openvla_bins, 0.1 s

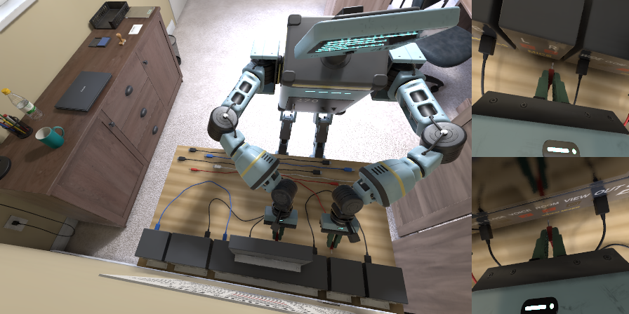R 154 293 825, -2 86 51, -98 -11 14, 10. L 346 311 797, 0 86 51, -98 -9 15, 10. Base. Camera 932, -8 -50 -86

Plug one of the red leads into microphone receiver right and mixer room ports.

125 130 126 127 128 127 0 130 132 126 128 128 129 0 128 128 128
